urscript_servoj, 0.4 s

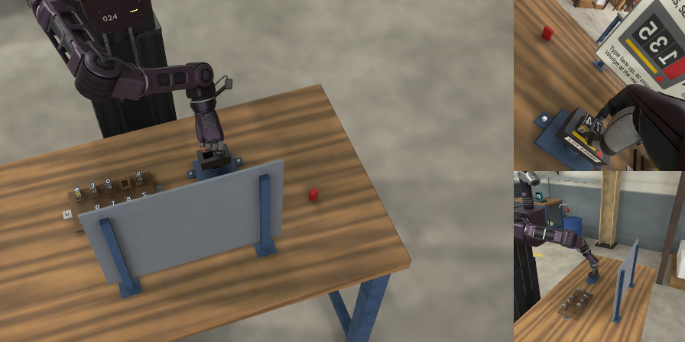R joints 86 -4 -118 97 -133 80 -60, 447 117 86, 1 -2 -100, 100 -9 1, 7, tips 13 26 104, 13 54 105, 6 38 53, -8 36 47, -18 35 43. Torso joints 769. Base. Camera 1457 -175 1461, -54 21 -82, 39 92 -1
servoj([1.5005, -0.0742, -2.0573, 1.6856, -2.3269, 1.4041, -1.0453])
rq_move(233)
set_thumb([0.013, 0.026, 0.104])
set_index([0.013, 0.054, 0.105])
set_middle([0.006, 0.038, 0.053])
set_ring([-0.008, 0.036, 0.047])
set_little([-0.018, 0.035, 0.043])
set_torso([0.769])
set_base([0.000, 0.000, 0.0000])

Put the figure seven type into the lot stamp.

servoj([1.4949, -0.0752, -2.0608, 1.6792, -2.3313, 1.3992, -1.0446])
rq_move(255)
set_thumb([0.013, 0.027, 0.104])
set_index([0.013, 0.053, 0.105])
set_ring([-0.008, 0.035, 0.048])
set_base([0.000, 0.000, 0.0002])
